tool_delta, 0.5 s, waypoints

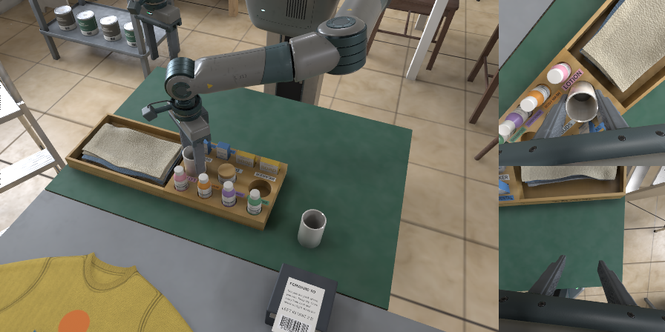R -237 651 975, 0 100 0, -84 0 54, 66. L -129 748 662, 1 100 0, -54 0 84, 54. Camera 1579, 1 76 65, 100 -2 0

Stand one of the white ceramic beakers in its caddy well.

R500500500500500500500 L499500505500501500495
